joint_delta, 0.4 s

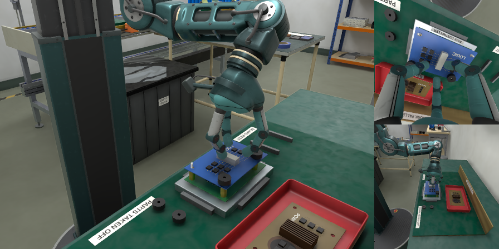R joints -27 20 75 -39 -107 -77, 456 121 107, 0 0 -100, -13 99 0, 37, tips 0 -27 152, 23 13 152, -23 13 152. Torso joints 825. Base. Camera 849 -243 428, -75 49 -46, 55 84 0

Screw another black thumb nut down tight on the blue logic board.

R618414628484558365501t500501500i500500500m500500499
